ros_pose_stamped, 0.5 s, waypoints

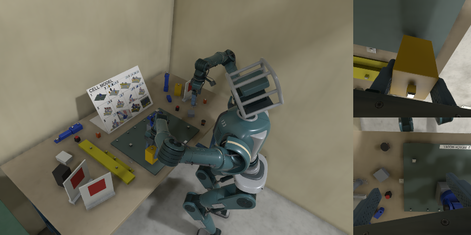R 324 -139 271, 0 0 -100, 0 100 0, 110. L 430 229 101, 8 28 -96, -97 26 -1, 52. Base. Camera 100 920 1029, 22 -72 -65, -93 -37 9
right_pose: {position: {x: 0.3237, y: -0.1394, z: 0.2711}, orientation: {x: 0.000, y: 1.000, z: 0.001, w: 0.000}}
right_gripper: {position: 0.1100}
left_pose: {position: {x: 0.4300, y: 0.2286, z: 0.1013}, orientation: {x: -0.601, y: 0.785, z: 0.089, w: 0.121}}
left_gripper: {position: 0.0518}
base: {forward: 0.0000, left: 0.0000, turn_left: 0.000}

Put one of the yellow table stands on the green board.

right_pose: {position: {x: 0.3232, y: -0.1394, z: 0.2715}, orientation: {x: 0.000, y: 1.000, z: 0.001, w: 0.001}}
left_pose: {position: {x: 0.4322, y: 0.2285, z: 0.0948}, orientation: {x: -0.601, y: 0.785, z: 0.089, w: 0.120}}
left_gripper: {position: 0.0470}
